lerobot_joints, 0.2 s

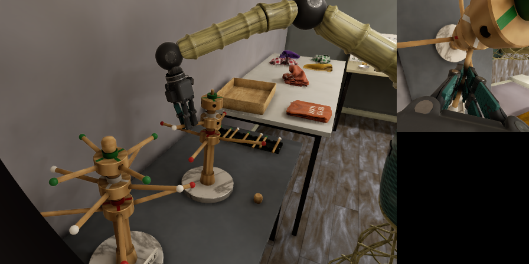R joints 119 -5 48 63 -32 -85 152, 799 160 325, -28 -7 -96, -93 28 25, 10. Torso joints 619. Camera 330 903 756, 44 -76 -47, -86 -51 2
{"j1.pos": 119.0, "j2.pos": -4.9, "j3.pos": 48.2, "j4.pos": 62.6, "j5.pos": -32.2, "j6.pos": -85.1, "j7.pos": 151.7, "grip.pos": 9, "t1.pos": 619.3}

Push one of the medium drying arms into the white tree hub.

{"j1.pos": 124.9, "j2.pos": -6.4, "j3.pos": 44.7, "j4.pos": 70.6, "j5.pos": -37.4, "j6.pos": -75.8, "j7.pos": 159.8, "grip.pos": 0, "t1.pos": 618.4}
